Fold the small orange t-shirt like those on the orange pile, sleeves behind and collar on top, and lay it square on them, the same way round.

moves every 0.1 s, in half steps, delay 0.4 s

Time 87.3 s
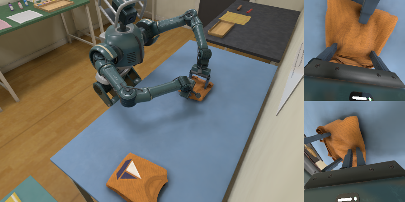C545 R562704482535579550455561435013e473661428 L575703499493599490418500557100e566623574

L510502514505500497500e506512509
L512502516505500497500e506510509
L512502516505500497500
L510502516
L510502516504500499500
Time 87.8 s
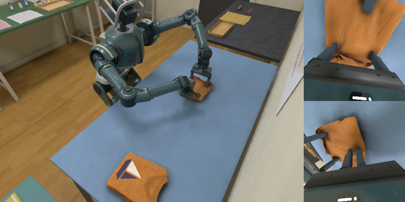C545 R562704482535579550455561435013e473661428 L578704503497600495418500557100e566622575

L512502514
L512502514
L510502514
L510500514
L509500512e504508516
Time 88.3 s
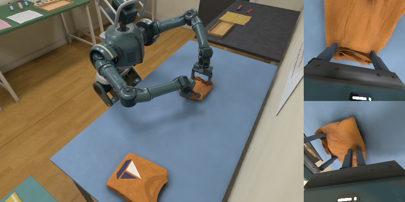C545 R562704482535579550455561435013e472661428 L581704507499600499418500557100e566624577

L509500512e506514517
L509502512e506514517
L509502512e503508514
L509500512
hold
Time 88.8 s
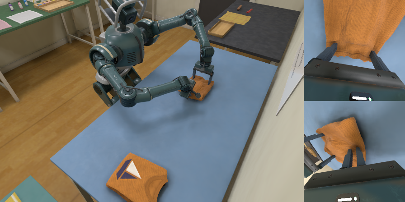C545 R562704482535579550455561435013e472661428 L584704511500600500418500557100e567624580

hold
hold
hold
hold
hold
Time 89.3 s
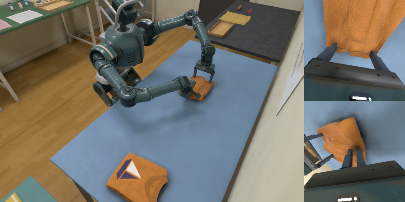C545 R562704482535579550455561435013e473661428 L586704514499600500418500557100e568627584

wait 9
R498490499 L500488502500502498497
R498480499498500500503 L500474502500504498493
R498474499496502501500 L502470501500506498500
R498476500496502501500 L502474501500508500497
R498480499494502500500 L502476500500510500500
R496484499492502500505 L501478498502510500495
R492488500492504500500 L501482496502514500500
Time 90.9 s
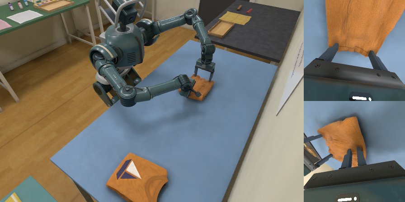C545 R562701482535580549455561435016e472660428 L586701515501600500419501559093e568625584

R488488503490504501503 L502486491500518500495
R483490504486504501500 L503488487500522500500
R477490506484506500504 L501488481500526500493
R473492507482506501500 L500488475500530500500
R471490509482506501503 L501488473500534500494
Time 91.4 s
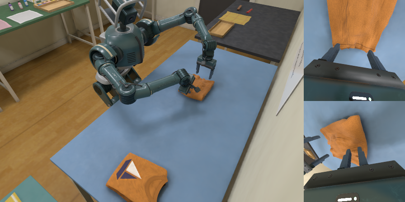C545 R560697482536583543452556432024e472655427 L587695514501600500426500568081e567623585

R469492510480506501500 L503490470500536500500
R469494510478506501500 L500490467500536500494
R469496510478504501500 L499492465500538500500
R474496511480502501503 L498494466500538500494
R480498509482502502500 L496496468502536500500
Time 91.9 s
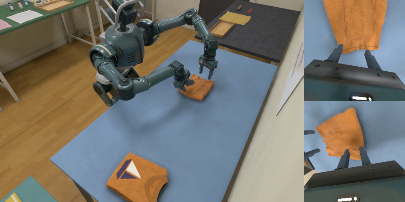C545 R553694483538589527448544426031e471648427 L588691508501600500448500585067e567624580

R484498508484502504500 L494498468500534498495
R487498507484502504500 L494500467500536498500
R493500506486502503500 L489502466500536500494
R495502503486502503500 L486504460500536500500
R495504505486500503500 L483504459500536500495
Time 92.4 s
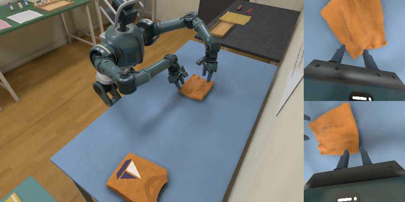C545 R546693486537592508445529421034e472641428 L587690499500600500481500598051e566626571

R495504505486500503500 L481506457500536500500
R495506505488500503500 L481508457500536500497
R497506505488500503500 L481508457500534500500
R497506505491500504500 L480508460500530500500
R499506502493502504500 L481508466500526500500
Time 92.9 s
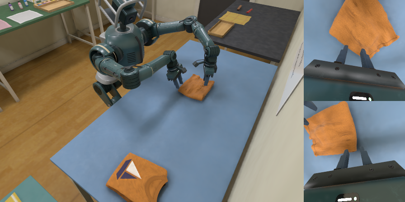C545 R544693487535594496444517419034e477636433 L584690489501600500512500599039e564628562

R500506502493502504500 L482508469500522500500
R500506502495500503500 L485510475500518498500
R500506502497498503500 L486512477500514498500
R500508500497500503500 L484512479500512500500
R502508500497500503500 L487514481500510500500
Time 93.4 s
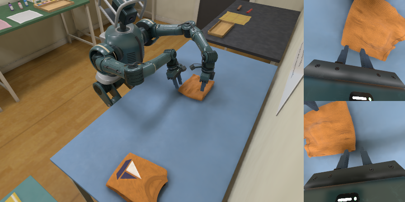C545 R544695488531594486443507418034e481635437 L578693478500600500543500590036e561632551

R502508500496500501500 L488516484500510500500
R502508500496500501500 L490518486500508500500
R504508499 L490518486498506500500
R504508499 L493518489
R502506500 L497512495500502500500
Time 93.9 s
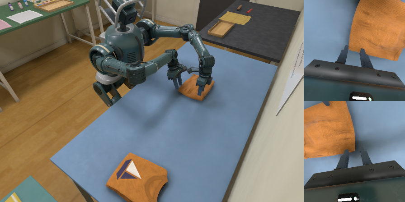C545 R544697489529594482443502418034e483635439 L574696472501600500554499584036e558635545

hold
hold
hold
R504504499498500500500e503494505 L500504500
R508508498498500499500 L502508501
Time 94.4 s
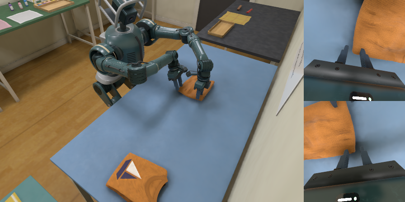C545 R545699488528594481443501418034e484635440 L573700469501600500558500582036e557637542

R510510499498500499500 L503510503500500502500
R510512498498500499500 L501510504
R510510498497500497500 L501510504
R508508500 L503510503
R506506500
hold
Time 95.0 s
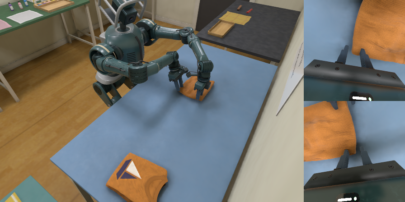C545 R546701488529593479443499418034e485635441 L573702469500600500558500582036e557638542

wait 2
L500502500
R500502498 L500504500
R500504498 L500506500
L500508500
R502504500 L500508500
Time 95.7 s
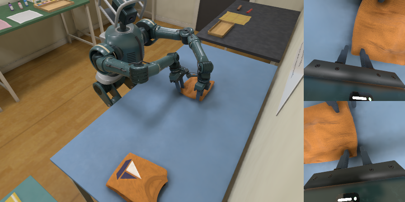C545 R548702488530593478443500418034e486636442 L573703470500600500558500582036e557639543

L500506500
L500506500
R502504500 L500506500
L500506500
R500504498 L500508500
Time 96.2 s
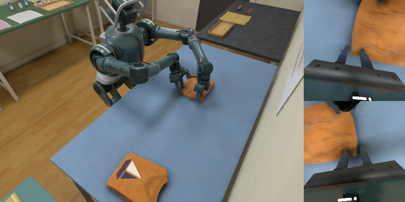C545 R548703488530593478443500418034e486637441 L573705470500600500558500582036e557640543

R500502498 L500508500
L500506500
R502502500 L500506500
R502504500
R502504500 L500506500
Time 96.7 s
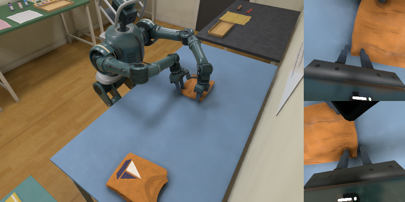C545 R548704488530593478443500418034e486637441 L573706470500600500558500582036e558641543

hold
R502502500 L500506500
R501504498
L500508500
R502504500
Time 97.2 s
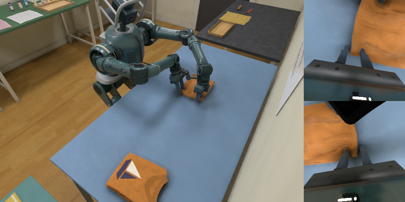C545 R548704487530593478443500418034e487637441 L573707470500600500558500582036e558641543

hold
hold
hold
R500502498
R501504498
